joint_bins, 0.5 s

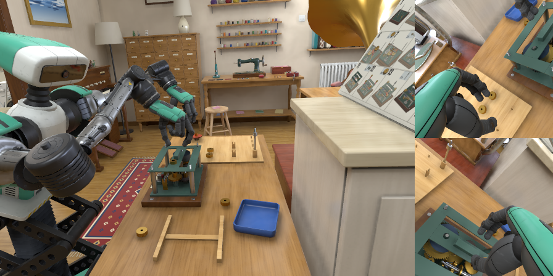R joints 109 27 -68 111 61 -103 74, 528 -13 154, 0 0 -100, 100 0 0, 35, tips 15 22 124, 24 72 125, 7 72 125, -10 40 66, -22 39 60. L joints 118 72 -77 120 89 -74 25, 515 206 154, 0 -1 -100, -90 43 0, 35, tips 15 -21 125, 24 -72 125, 7 -72 125, -10 -40 66, -21 -39 59. Torso joints 115. Base. Camera 690 -790 435, -8 94 -33, 100 7 -6

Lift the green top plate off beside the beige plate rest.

126 127 126 131 125 126 135 92 128 129 128 128 128 128 128 128 128 128 128 128 128 128 128 128 128 128 128 128 128 128 95 128 128 128 128 128 128 128 128 128 128 128 128 128 128 128 128 128 128 128
